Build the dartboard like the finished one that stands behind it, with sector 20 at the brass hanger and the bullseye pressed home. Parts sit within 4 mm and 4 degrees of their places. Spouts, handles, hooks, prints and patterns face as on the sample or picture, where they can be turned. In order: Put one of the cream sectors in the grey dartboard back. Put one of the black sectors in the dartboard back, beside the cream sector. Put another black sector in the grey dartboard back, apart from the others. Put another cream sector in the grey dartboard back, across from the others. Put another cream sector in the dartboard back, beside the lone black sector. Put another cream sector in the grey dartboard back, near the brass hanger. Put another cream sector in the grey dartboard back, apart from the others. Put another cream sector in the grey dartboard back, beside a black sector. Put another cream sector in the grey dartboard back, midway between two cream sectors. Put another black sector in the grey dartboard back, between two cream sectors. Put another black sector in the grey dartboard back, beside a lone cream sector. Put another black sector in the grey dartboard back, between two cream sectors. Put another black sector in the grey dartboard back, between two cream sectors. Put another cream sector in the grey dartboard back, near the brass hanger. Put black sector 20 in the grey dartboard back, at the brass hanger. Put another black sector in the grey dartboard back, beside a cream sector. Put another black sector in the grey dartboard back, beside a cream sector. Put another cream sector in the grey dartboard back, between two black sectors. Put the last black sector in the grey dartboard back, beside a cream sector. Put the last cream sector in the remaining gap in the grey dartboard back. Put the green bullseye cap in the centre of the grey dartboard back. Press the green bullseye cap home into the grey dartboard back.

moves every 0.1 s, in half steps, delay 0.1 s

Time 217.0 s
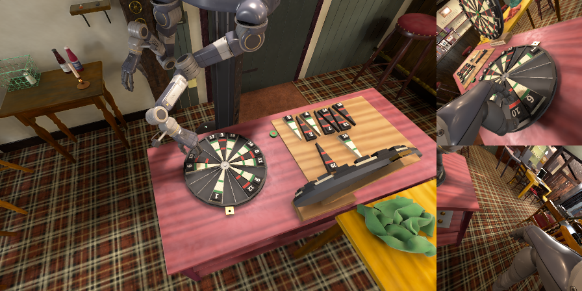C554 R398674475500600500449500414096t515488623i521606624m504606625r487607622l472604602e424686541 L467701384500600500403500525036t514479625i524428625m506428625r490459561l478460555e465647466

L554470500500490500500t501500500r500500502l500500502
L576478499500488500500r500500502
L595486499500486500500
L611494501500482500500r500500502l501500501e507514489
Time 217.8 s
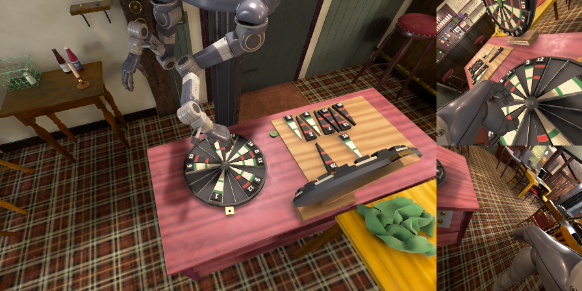C554 R398674475500600500449500414096t515488623i521606624m504606625r487607622l472604602e423686541 L507695384499600500400499500037t515479625i524428625m506428625r490459566l479461559e467650461

L629500515500472498500e516510450
L627500519500470500500e520510443
L626500526500468500500e525508437
L626500532500466498500e530508432
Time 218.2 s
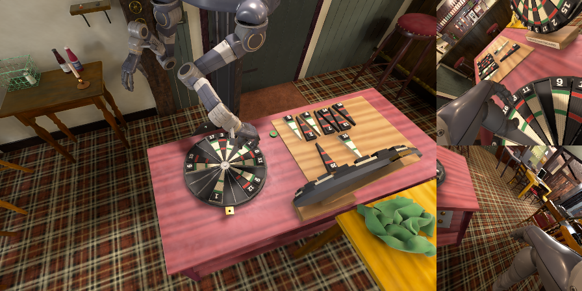C554 R398674475500600500449500414096t515488623i521606624m504606625r487607622l472604602e424686541 L536695388499600500403499477037t515479625i524428625m506428625r490460566l479461559e472652448

L623500538500462498500e536506427
L620500544500460500500e545504422
L618500549500458500500e555502419
L617500555500456498500e563500420
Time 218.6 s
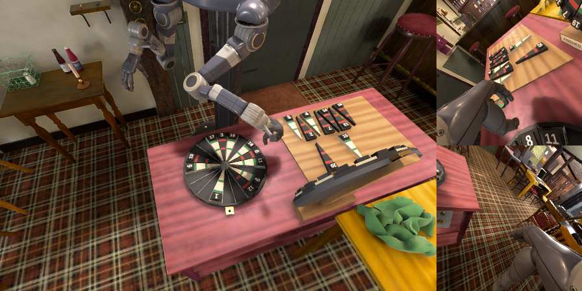C554 R398674475500600500449500414096t515488623i521606624m504606625r487607622l472604602e424686541 L560695395499600500412499453037t515479625i524428625m506428625r490460566l479461559e478652435

L614498559500456498500e574500423
L610498566500454500500e586498426
L607500570500450500500e598496428
L605500574500448498500e607494437
